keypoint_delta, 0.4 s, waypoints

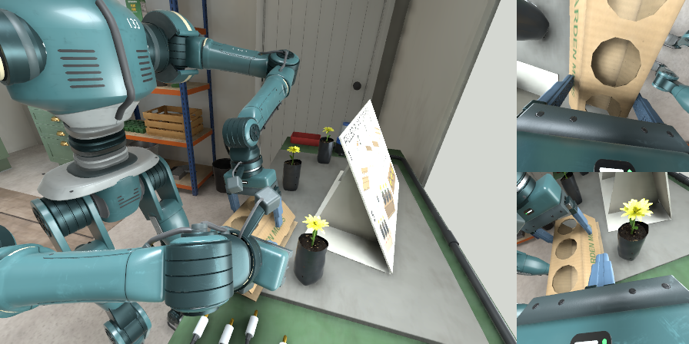R 28 312 310, 38 58 72, 89 -1 -46, 0. L 7 362 457, 18 98 -7, -87 20 45, 100. Base. Camera 415, 1 46 89, 100 -3 0

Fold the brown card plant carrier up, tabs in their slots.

R500500500495501502503501498 L500501500515496493484503509 B500500500
